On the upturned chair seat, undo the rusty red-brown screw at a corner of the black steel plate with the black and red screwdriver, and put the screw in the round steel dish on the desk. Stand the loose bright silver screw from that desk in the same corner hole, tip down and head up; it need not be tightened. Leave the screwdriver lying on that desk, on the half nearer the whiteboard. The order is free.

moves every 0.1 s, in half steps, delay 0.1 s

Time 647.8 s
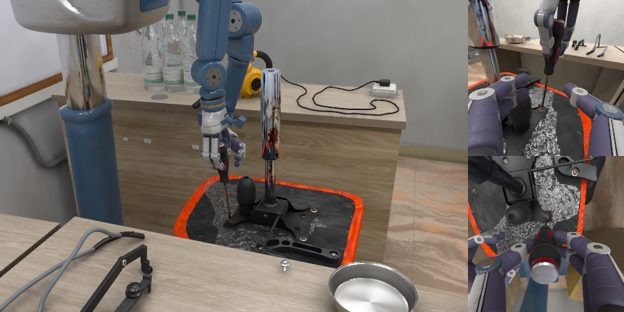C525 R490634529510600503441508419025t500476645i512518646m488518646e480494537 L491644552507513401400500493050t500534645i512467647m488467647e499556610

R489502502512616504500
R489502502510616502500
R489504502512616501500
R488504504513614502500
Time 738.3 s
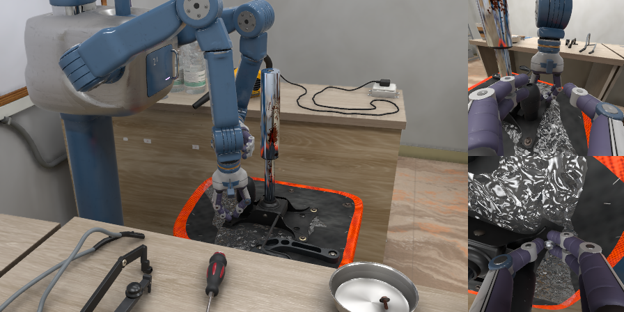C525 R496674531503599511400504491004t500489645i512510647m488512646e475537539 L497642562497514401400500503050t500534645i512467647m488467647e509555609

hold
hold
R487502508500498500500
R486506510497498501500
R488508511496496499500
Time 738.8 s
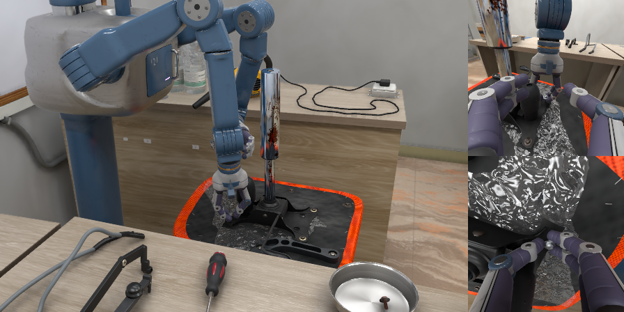C525 R496675531503599510401504490004t500489645i512510647m488512646e475537540 L497642562497514401400500503050t500534645i512467647m488467647e509555609

R488506511496496499500
R486506510
R486506510497498501500
R486506510
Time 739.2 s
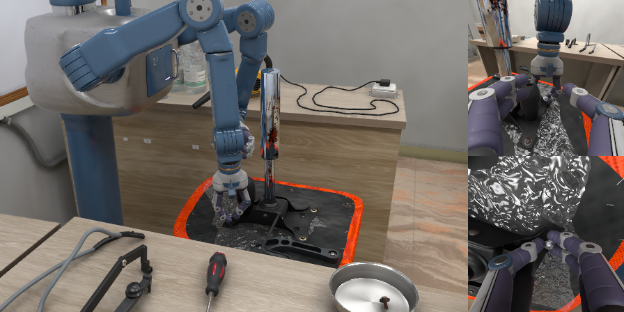C525 R496676532502600508401503488004t500489645i512510647m488512646e476539543 L497642562497514401400500503050t500534645i512467647m488467647e509555609

R487504508
hold
Rt500504499i500496498
hold
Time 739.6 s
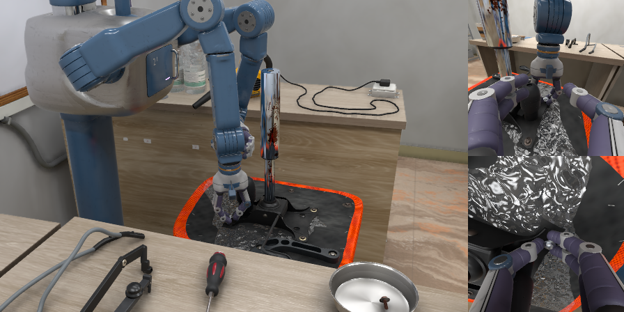C525 R496677532502600507401503488004t500489645i512510647m488512646e476539543 L497642562497514401400500503050t500534645i512467647m488467647e509555609

hold
R487502508t500503499i500498500
Rm500498500
R487502508t500502501i500498502m500497501
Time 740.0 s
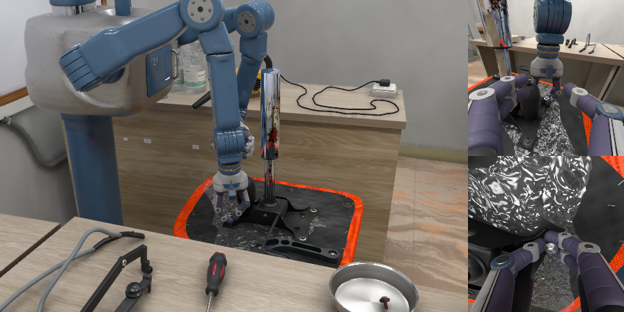C525 R496677532502600507401503488000t500494644i512506645m488510646e476539543 L497642562497514401400500503050t500534645i512467647m488467647e509555609

R487502508i500498501
R487504508m500496501
Rm500499500
Rt500505498i500496499m500497499
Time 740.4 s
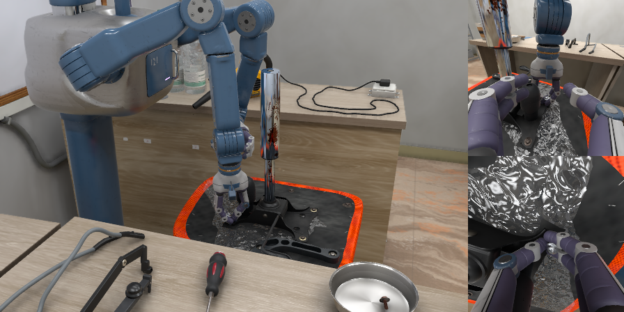C525 R496677532502600507401503488000t500494646i512505647m488507647e476539543 L497642562497514401400500503050t500534645i512467647m488467647e509555609

hold
hold
hold
Rt500503499
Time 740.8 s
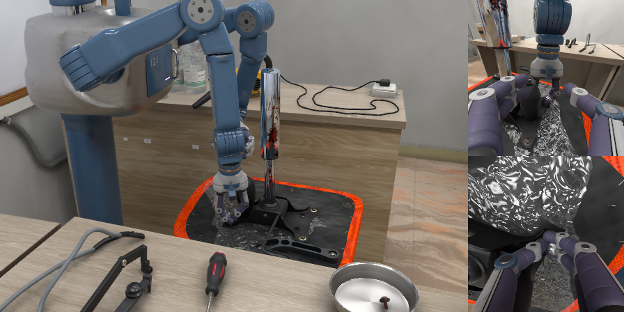C525 R496677532502600507401503488000t500496645i512504646m488506646e476540543 L497642562497514401400500503050t500534645i512467647m488467647e509555609

hold
hold
R487500508
R488494506t500502499
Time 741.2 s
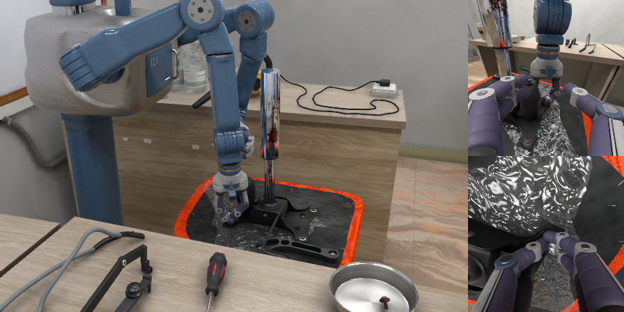C525 R496677532502600507401503488000t500496645i512504647m488506646e476539543 L497642562497514401400500503050t500534645i512467647m488467647e509555609

R487486505504500498500
R486478503504498498500
R485470494502494497500
R486462485502492497500
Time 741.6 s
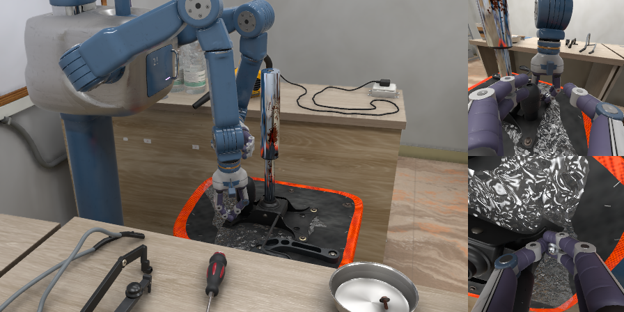C525 R496673530503600509401504486000t500495645i512504647m488506646e474535541 L497642562497514401400500503050t500534645i512467647m488467647e509555609

R487454476502488497500
R488450468501482496500
R494448457499474494500
R499448448497466493500
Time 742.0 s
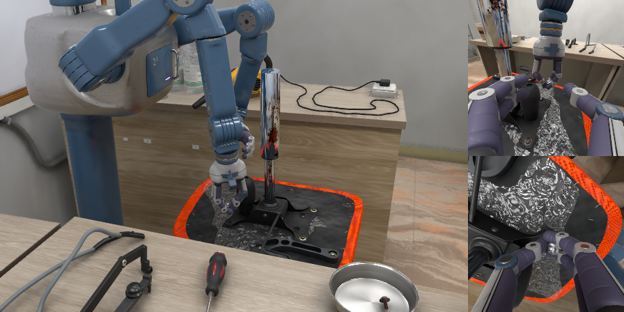C525 R495662522505599510404507474000t500495645i512504647m488506646e467526530 L497642562497514401400500503050t500534645i512467647m488467647e509555609

R504446437496456492500
R507446430495448494500
R510446426492444494500
R510446422491440496500
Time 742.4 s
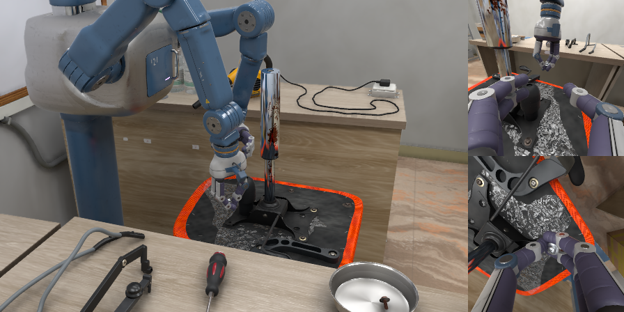C525 R497652508507599509419511443000t500495645i512504647m488506646e455519512 L497642562497514401400500503050t500534645i512467647m488467647e509555609

R511450418491436496500
R511454418491434496500
R514462417491432496500
R515468418490430498500
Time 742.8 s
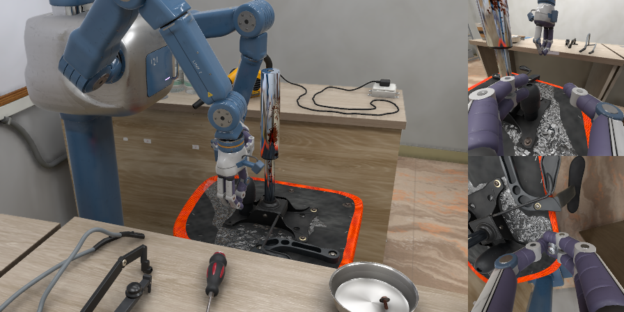C525 R500643492507599508453510412000t500495645i512504647m488506646e444519500 L497642562497514401400500503050t500534645i512467647m488467647e509555609

R517472419490430498500
R517474422490428498500
R516478424491428499500
R516478424491430499500
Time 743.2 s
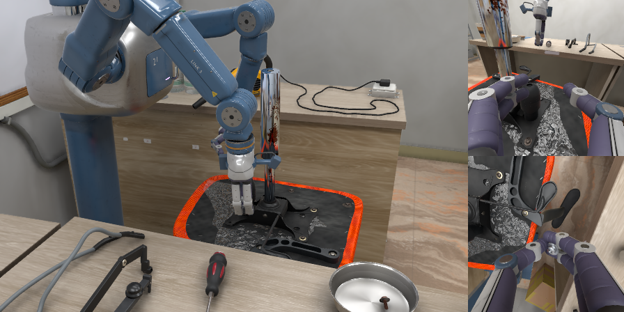C525 R505638476506600505503505400000t500495645i512504647m488506646e441523493 L497642562497514401400500503050t500534645i512467647m488467647e509555609

R515480425492430497500
R511484428492428497500
R507490434492428497500
R505496440493428500500
